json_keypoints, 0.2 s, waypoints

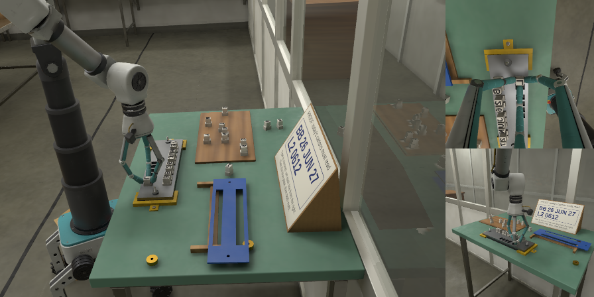R 171 -552 40, 1 -2 -100, -57 82 -2, 17, tips 0 -17 199, 15 9 199, -8 5 196. Base. Camera 8 -1524 680, 33 80 -50, 91 -40 -5
{"arm": {"points": [169.7, -549.8, 160.0, 181.6, -567.6, 40.5, 160.7, -537.1, 39.6], "thumb": [0.0, -17.3, 198.8], "index": [15.5, 8.9, 198.5], "middle": [-8.3, 4.7, 195.9]}, "base": [0.0, 0.0, 0.000]}

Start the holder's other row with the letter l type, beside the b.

{"arm": {"points": [169.8, -549.8, 159.9, 183.0, -569.4, 40.5, 159.6, -535.3, 39.5], "thumb": [0.0, -19.3, 198.9], "index": [16.5, 9.1, 198.6], "middle": [-11.6, 6.6, 196.5]}, "base": [0.0, 0.1, 0.000]}
